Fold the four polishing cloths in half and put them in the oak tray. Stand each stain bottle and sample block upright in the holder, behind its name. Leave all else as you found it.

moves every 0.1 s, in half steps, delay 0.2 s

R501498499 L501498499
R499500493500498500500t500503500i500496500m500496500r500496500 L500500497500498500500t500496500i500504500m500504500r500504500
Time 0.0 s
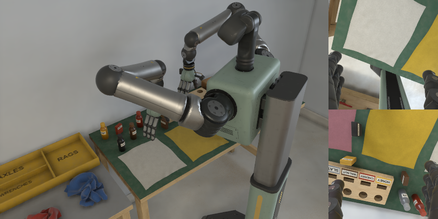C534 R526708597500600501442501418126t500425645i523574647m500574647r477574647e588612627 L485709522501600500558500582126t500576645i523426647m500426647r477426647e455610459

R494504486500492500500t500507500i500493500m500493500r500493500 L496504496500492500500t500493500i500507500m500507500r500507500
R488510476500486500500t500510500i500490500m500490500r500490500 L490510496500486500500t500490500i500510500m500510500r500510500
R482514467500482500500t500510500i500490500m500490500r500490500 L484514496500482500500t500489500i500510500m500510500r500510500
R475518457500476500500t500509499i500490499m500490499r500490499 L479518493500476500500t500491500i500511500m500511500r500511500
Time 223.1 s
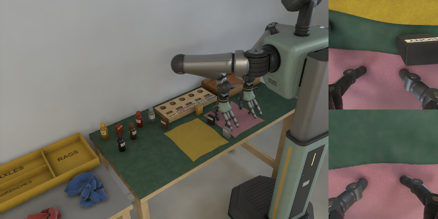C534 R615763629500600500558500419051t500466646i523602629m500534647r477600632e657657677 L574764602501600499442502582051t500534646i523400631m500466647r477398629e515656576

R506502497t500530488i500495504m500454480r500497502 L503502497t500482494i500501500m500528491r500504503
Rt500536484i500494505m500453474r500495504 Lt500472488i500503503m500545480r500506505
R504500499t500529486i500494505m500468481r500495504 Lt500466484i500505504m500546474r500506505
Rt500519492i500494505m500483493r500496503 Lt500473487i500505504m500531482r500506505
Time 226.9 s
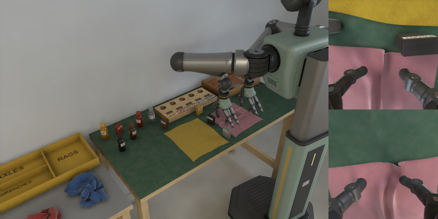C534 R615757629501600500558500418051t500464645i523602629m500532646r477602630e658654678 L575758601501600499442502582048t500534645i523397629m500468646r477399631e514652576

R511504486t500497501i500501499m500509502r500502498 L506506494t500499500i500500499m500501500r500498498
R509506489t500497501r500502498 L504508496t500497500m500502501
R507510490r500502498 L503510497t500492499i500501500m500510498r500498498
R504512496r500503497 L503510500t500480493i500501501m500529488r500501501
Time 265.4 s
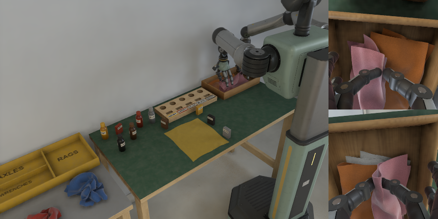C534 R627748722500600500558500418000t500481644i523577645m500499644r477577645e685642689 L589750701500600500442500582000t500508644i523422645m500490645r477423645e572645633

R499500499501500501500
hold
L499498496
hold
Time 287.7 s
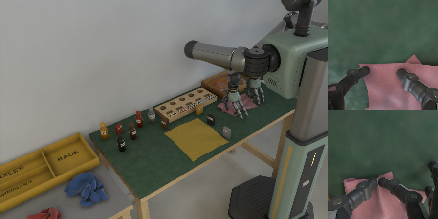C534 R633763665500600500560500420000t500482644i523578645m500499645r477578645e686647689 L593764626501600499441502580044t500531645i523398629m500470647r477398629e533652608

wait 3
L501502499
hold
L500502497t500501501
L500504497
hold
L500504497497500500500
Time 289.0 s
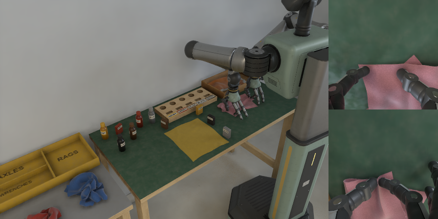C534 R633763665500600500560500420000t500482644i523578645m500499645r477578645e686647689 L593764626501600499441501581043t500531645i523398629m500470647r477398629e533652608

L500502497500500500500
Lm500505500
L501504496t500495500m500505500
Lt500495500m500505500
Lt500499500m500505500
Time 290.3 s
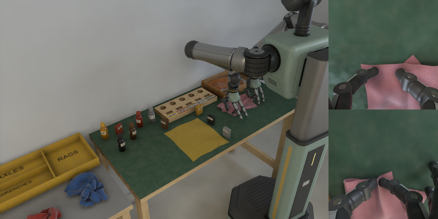C534 R633763665500600500560500420000t500482644i523578645m500499645r477578645e686647689 L593764626500600500441500581026t500529645i523398629m500486647r477398629e533652608

L501506496t500499500m500506500
Lm500506500
L501504496m500507499
Lt500499500m500507499
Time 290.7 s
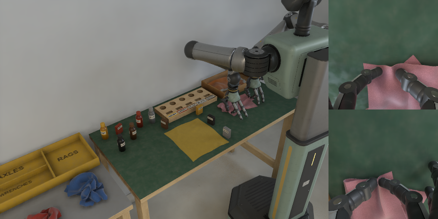C534 R633763665500600500560500420000t500482644i523578645m500499645r477578645e686647689 L593764626501600499441501581020t500529645i523398629m500492647r477398629e533652608

L501504499t500495499i500501500m500507497r500501501
Lt500492498i500503503m500509495r500505504
Lt500489498i500506505m500511494r500506505
Li500506505r500506505
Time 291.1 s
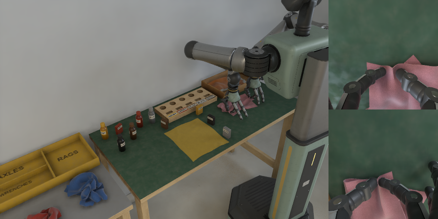C534 R633763665500600500560500420000t500482644i523578645m500499645r477578645e686647689 L593764626501600499441501581013t500529645i523398630m500499647r477398629e533652608

R501498499500500500500 L501498499500500500500t500501501i500498498m500494504r500496497
Lt500501501m500495503
Lt500498500i500493494m500501500r500498498
Lt500493498i500500499m500509495r500503502
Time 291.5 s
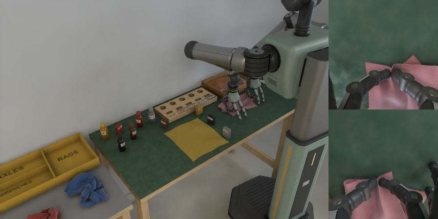C534 R633763665500600500560500420000t500482644i523578645m500499645r477578645e686647689 L593764626501600499441501581001t500523644i523406636m500505643r477402634e533652608

Lt500493498i500505504m500510495r500506505
Lt500493498i500506505r500506505
Li500504503r500506505
Li500503502m500508496r500507505
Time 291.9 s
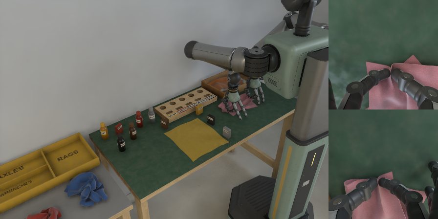C534 R633763665500600500560500420000t500482644i523578645m500500645r477578645e686647689 L593764626501600499441501581000t500522644i523405636m500504644r477402633e533652608

Lr500506504
R500498500t500506498i500503498m500495497r500504499 L500498500t500494499i500499499m500504498r500502501
R499496501t500502499i500513493m500506500r500512494 L500496500t500496500i500493495m500491501r500494495
R496494501t500498500i500517490m500516501r500520488 L499494501t500499500i500491493m500479502r500490492
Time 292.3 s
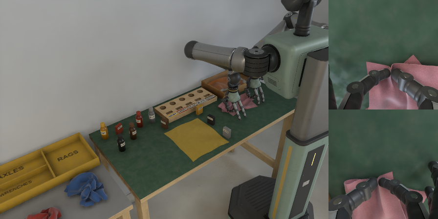C534 R633763665500600500560500420000t500482644i523578645m500500645r477578645e686647689 L593764626501600499441501581000t500522644i523410639m500504644r477410639e533652608

R494492503t500497501i500517489m500518502r500517488 L500494503t500500501i500492493m500477502r500489491
R496494504i500512491r500513491 L500494503m500483502r500492493
R496496504i500509493r500508494 L500496503i500493494m500492501r500495496
R496500501 L500500503i500492493
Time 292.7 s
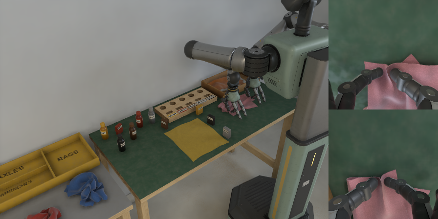C534 R632762666500600500560500420013t500482644i523594636m500512646r477595635e686647689 L592763627501600499441501581014t500520644i523403634m500489646r477402633e533651608

R496502501 L500502503i500493494
R499504499 L501504501i500498498
R500506497 L501506499
R501504499
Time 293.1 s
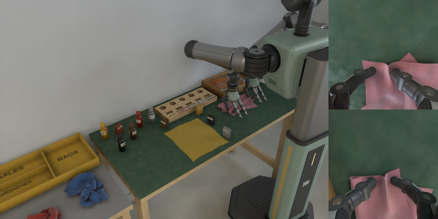C534 R631762666500600500560500420021t500480645i523603629m500519647r477602630e685647689 L592763628501600499441501581023t500521645i523398630m500481647r477397629e533651608

Rr500502498
R501502499t500499500
hold
hold
hold
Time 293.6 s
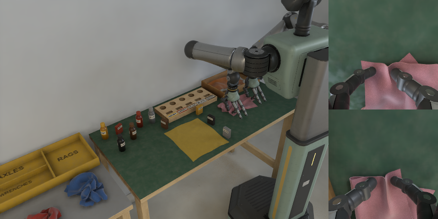C534 R630763666500600500560500420021t500480645i523603629m500519647r477601631e685647689 L592764628501600499441501581022t500521645i523398629m500481647r477397629e533652608

Rm500499500 L501502499
Rt500498500
R501502499
hold
R501502499t500498501
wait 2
Rt500501501m500497500r500502498 Lt500497500m500502500
Rt500504501m500495500 Lt500495500m500505500
Rt500504500
R501504499t500505500m500494500 Lt500495500m500505500
R503504497t500505500m500494500 Lt500494500m500505500
Rt500505500m500494500 Lm500505500
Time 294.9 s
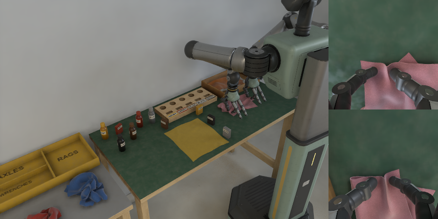C534 R630763667500600501560500420017t500482645i523603629m500516647r477601631e685647689 L592764628501600499441501581017t500519645i523398629m500484647r477397629e533652608

R503502497t500499500m500494500 Lt500494500m500505500
Rm500493499 Lt500495500m500505500
Rm500493499 Lt500495500m500505500
Rt500499500m500493499 Lt500495500m500506500
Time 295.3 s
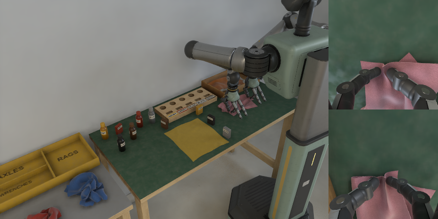C534 R630763667500600501560500420009t500485645i523603629m500511647r477600631e685647689 L592764628501600499441501581007t500514645i523398629m500490647r477397629e533652608

Rm500493499 Lt500499500m500506500
Rt500501500m500497499 Lm500507499
Rt500505498i500499501m500492496r500501499 Lt500495498m500507497
Rt500508497i500496503m500488494r500498501 Lt500491497i500503503m500511495r500504503
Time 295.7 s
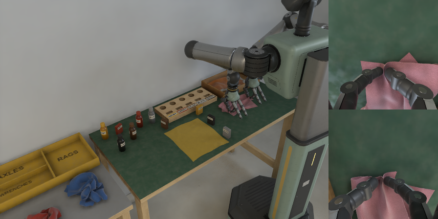C534 R631763666500600500560500420007t500483645i523603629m500507648r477600631e685647689 L592764628501600499441501581002t500512646i523398629m500493648r477397629e533652608

R501504499t500509497i500493506m500487494r500495504 Lt500488495i500506505m500515492r500506505
Ri500494505r500494505 Li500506505m500516492r500506505
Ri500494505r500495504 Li500506505r500506505
R501502499i500494505m500488494r500496502 Li500506505r500506505
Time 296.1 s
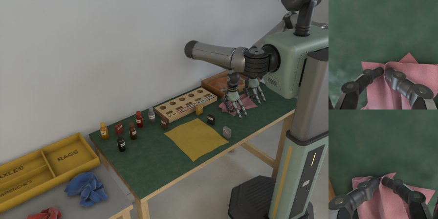C534 R630763667500600500560500420003t500485644i523599632m500505646r477596635e685647689 L592764628501600499441501581000t500512646i523400631m500494648r477400631e533652608

Ri500494504r500497502 Li500507505r500507505
Ri500495503r500498501 Lr500507504
Ri500496502r500495503 Lr500507504
R501504499i500495503 Li500504503r500507504
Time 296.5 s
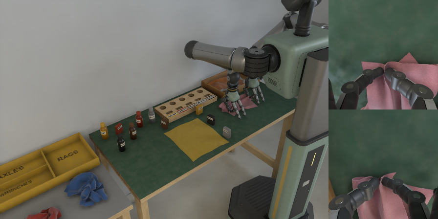C534 R630763667500600500560500420002t500485644i523592638m500505646r477589639e685647689 L592764628501600499441501581000t500511645i523407638m500494648r477407637e533652608

Ri500494503r500495503 L500504497499500499500i500505503r500507504
Ri500494503 Li500504502r500507504
Ri500495502r500497501 Li500501500r500506503
Ri500495502 Li500501501
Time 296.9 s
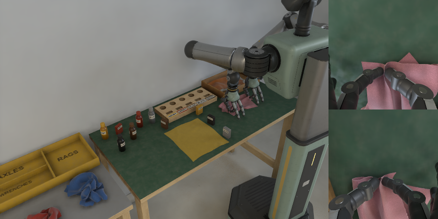C534 R630763667500600500560500420002t500485644i523585642m500505646r477585642e685647689 L592764628501600499441501581000t500511645i523413641m500494648r477416642e533652608

Ri500496502r500498501 Li500504502r500503501
Rr500497501 Li500503501
Rr500496502 Li500499499
R501502499r500497501 Li500501500
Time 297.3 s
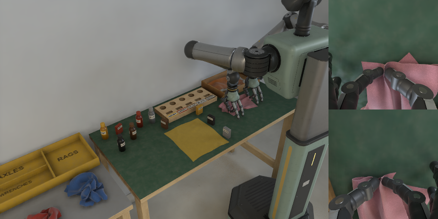C534 R630763667500600500560500420002t500485644i523579644m500505646r477582643e685647689 L592764628501600499441502581000t500511645i523415643m500494648r477422645e533652608

Rr500498501 Li500503501
R501504499
Li500504502
hold
R501502499
hold
R501504499
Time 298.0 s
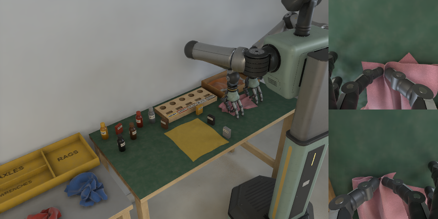C534 R630763667500600500560500420002t500485644i523578645m500505646r477578645e685647689 L592764628501600499441502581000t500511645i523422645m500493648r477423645e533652608

L501502496
hold
L501502499
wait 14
R501500499 L501500499
R501496499 L501496499
R501492499 L500490500
R501486499 L500484500
R500478500 L500478500
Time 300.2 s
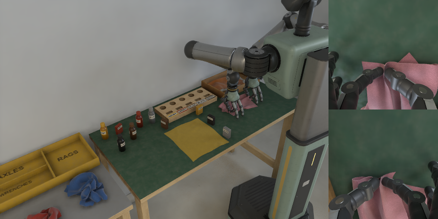C534 R630763667500600500560500420002t500485644i523578645m500504646r477578645e685647689 L592764628501600499441502581000t500511645i523422645m500493648r477423645e533652608

R499474499 L499476501
R499474499 L500474503
R500474500 L500474503
R500472500 L500474503
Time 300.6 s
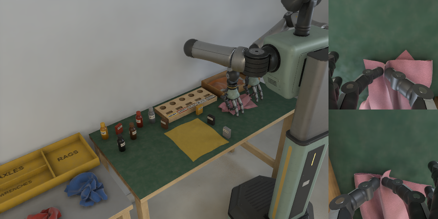C534 R630759667500600500560500420001t500486644i523578645m500504646r477578645e686645689 L592760629502600499441502581000t500511645i523422645m500493648r477423645e532649607

R500472500 L499474501
R499476499 L499476501
R499482499 L499480501
R500488500
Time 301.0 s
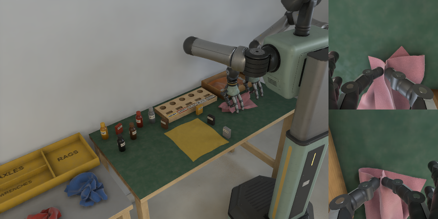C534 R630753667500600500560500420001t500486644i523578645m500504646r477578645e687641689 L591754630502600499441502581000t500511645i523422645m500493648r477423645e531645607

hold
hold
hold
hold
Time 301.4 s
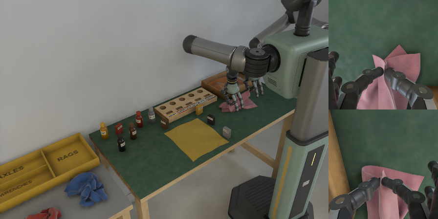C534 R630751667500600500560500420001t500486644i523578645m500504646r477578645e687639689 L591752630502600499441502581000t500511645i523422645m500493648r477423645e531644606

hold
hold
L501498499
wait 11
L501504499
L501510499
L501514499
L501516499
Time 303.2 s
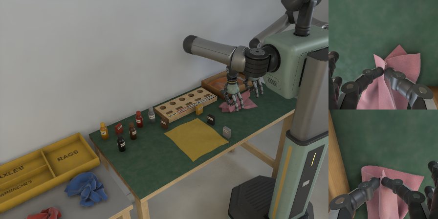C534 R630751667500600500560500420001t500486644i523578645m500504646r477578645e687639689 L591752630502600499441502581000t500511645i523422645m500493648r477423645e531644606

L501516499
L501514499
L501508499
hold
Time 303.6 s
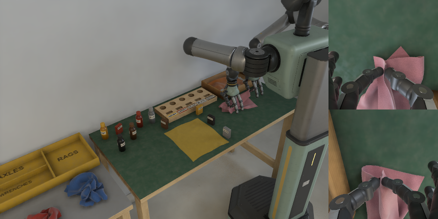C534 R630751667500600500560500420001t500486644i523578645m500504646r477578645e687639689 L591756630502600499441502581000t500511645i523422645m500493648r477423645e532646607

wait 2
Lm500516492
Lt500492497i500496498m500512494r500496498
Lt500501499i500487493m500500497r500485492
Lt500510500i500486492m500489499r500482489
Lt500512500i500480487m500486499r500482489
Lt500511500i500487491r500486490
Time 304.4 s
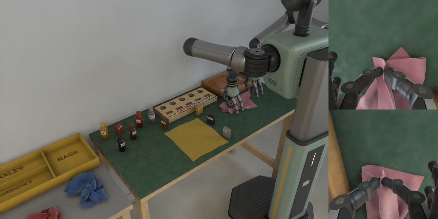C534 R630751667500600500560500420001t500486644i523578645m500504646r477578645e687639689 L591757630502600499441502581001t500511645i523418643m500492648r477418643e532647607

Lt500506500i500490492r500492494
hold
Lr500499499
hold
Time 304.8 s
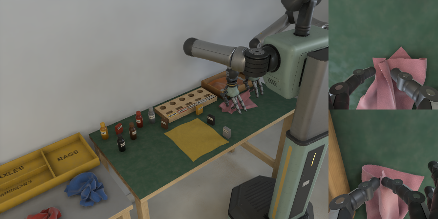C534 R630751667500600500560500420001t500486644i523578645m500504646r477578645e687639689 L591757630502600499441502581025t500522645i523400631m500480647r477398630e532647607

hold
L501500499
L500504500
L500508500r500498498
L501510499
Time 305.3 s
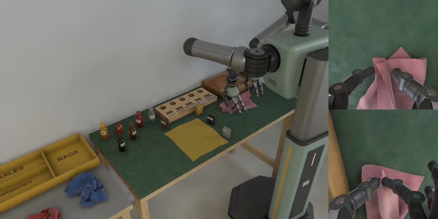C534 R630751667500600500560500420001t500486644i523578645m500504646r477578645e687639689 L591757630502600499441502581026t500523645i523398629m500479647r477399631e532647607

L501512499
L501514501
L501512501e506504506
L501512499
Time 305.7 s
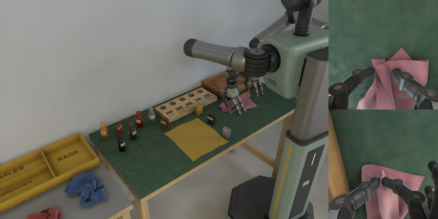C534 R630751667500600500560500420001t500486644i523578645m500504646r477578645e687639689 L591759630502600499441502581026t500523645i523398629m500479647r477399631e532649607

L501508499
hold
hold
L501498496
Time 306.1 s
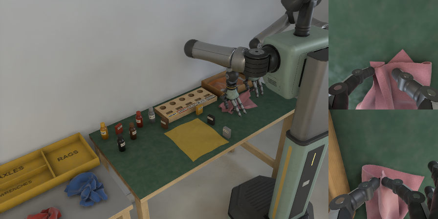C534 R630751667500600500560500420001t500486644i523578645m500504646r477578645e687640689 L591762631501600499441502580026t500523645i523398629m500479647r477399631e533650608

L503500494
L506502494
L504504496
L503506497500500503500
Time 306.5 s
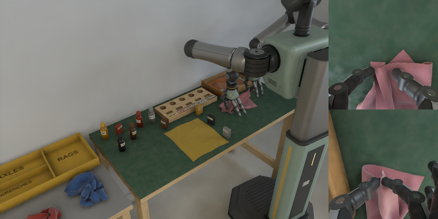C534 R630751667500600500560500420001t500486644i523578645m500504646r477578645e687640689 L591762630502600499441502581026t500523645i523398629m500479647r477399631e533651608

L500506497
L500502497501500501500
hold
hold
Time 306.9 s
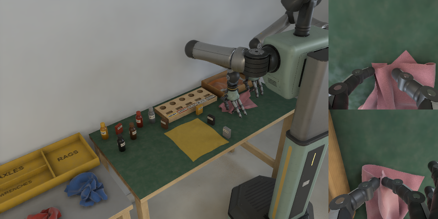C534 R630751667500600500560500420001t500486644i523578645m500504646r477578645e687640689 L592764630500600498441502581026t500523645i523398629m500479647r477399631e534652609

Lt500498500m500502500r500498498
Lt500495500m500505500
hold
Lt500495500m500505500
Lt500495500m500505500
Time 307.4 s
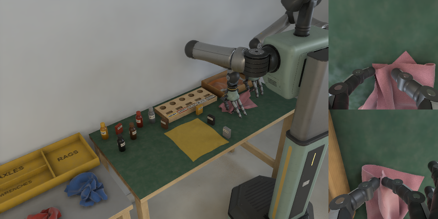C534 R630751667500600500560500420001t500486644i523578645m500504646r477578645e687640689 L592764630500600499441501581023t500521645i523398629m500480647r477399631e533652609

Lt500495500m500505500
Lt500495500m500505500
Lt500495500m500505500
Lt500495500m500505500
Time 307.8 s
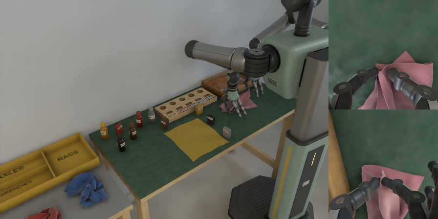C534 R630751667500600500560500420001t500486644i523578645m500504646r477578645e687640689 L592764630500600499441501581012t500516645i523398629m500486647r477400631e533652609

Lt500495500m500506500
Lt500494499m500507499
L501500499t500494500m500508499
Lt500494499m500507499
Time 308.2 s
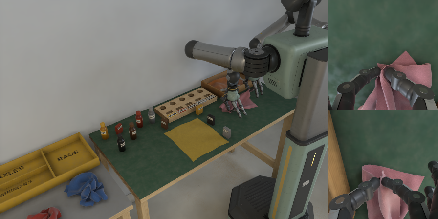C534 R630751667500600500560500420001t500486644i523578645m500504646r477578645e687640689 L592764630500600499441501581005t500512646i523398629m500489648r477400631e533652609

Lt500499499m500508499
Lt500494497m500509496r500498498
Lt500490496i500504504m500514493r500501500
Lt500487495i500506505m500517491r500504504
Li500506505r500506505
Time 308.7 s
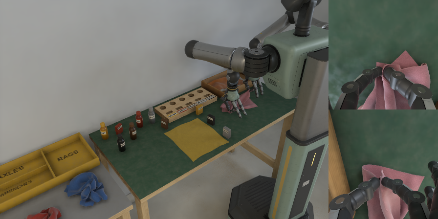C534 R630751667500600500560500420001t500486644i523578645m500504646r477578645e687640689 L592764630500600499441501581000t500511646i523398629m500493649r477400631e534652609

Li500506505r500506504
Li500506505r500506504
Li500507505r500505503
Lr500507504
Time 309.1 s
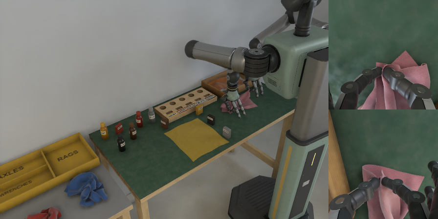C534 R630751667500600500560500420001t500486644i523578645m500504646r477578645e687640689 L592764630500600499441501581000t500510646i523404635m500492648r477406637e534652609

Lr500507504
Li500504502r500507504
Li500505503r500506503
Li500505503
